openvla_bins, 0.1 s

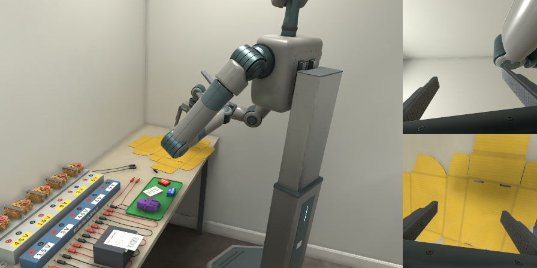R -94 -24 1988, -30 83 47, 85 46 -27, 128. L -1 -265 1753, -43 -67 61, -19 73 66, 128. Base. Camera 860, 7 -92 -38

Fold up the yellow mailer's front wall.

128 128 128 128 128 128 255 131 154 139 115 134 111 255 128 128 128
